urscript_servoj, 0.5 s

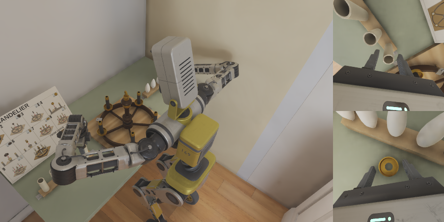R joints 99 96 -122 107 -82 42 -32, 384 -424 18, 40 28 -87, 57 -82 0, 76. L joints 114 63 -124 114 -86 74 87, 394 291 89, 0 0 -100, 64 -77 0, 50. Torso joints 331. Base. Camera -284 627 1147, 36 -57 -74, -79 -61 8
servoj([1.7216, 1.6773, -2.1293, 1.8625, -1.4313, 0.7318, -0.5575]) # right
rq_move(80) # right
servoj([1.9848, 1.1028, -2.1655, 1.9938, -1.4951, 1.2977, 1.5248]) # left
rq_move(139) # left
set_torso([0.331])
set_base([0.000, 0.000, 0.0000])

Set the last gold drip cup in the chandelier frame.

servoj([1.7217, 1.6752, -2.1208, 1.8687, -1.4434, 0.7447, -0.5404]) # right
rq_move(156) # right
